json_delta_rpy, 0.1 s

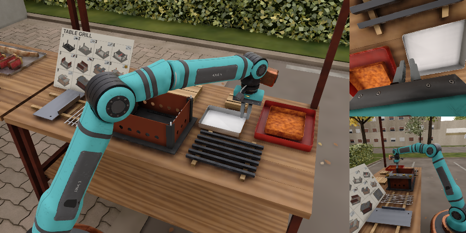R 856 -291 71, 0 0 -100, -28 96 0, 13. Base. Camera -106 -711 796, 62 52 -59, 64 -77 0

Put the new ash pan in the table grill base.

{"arm": {"position": {"x": -1.5, "y": 0.2, "z": -7.0}, "rotation": {"roll": 0.1, "pitch": -0.4, "yaw": 0.2}}}
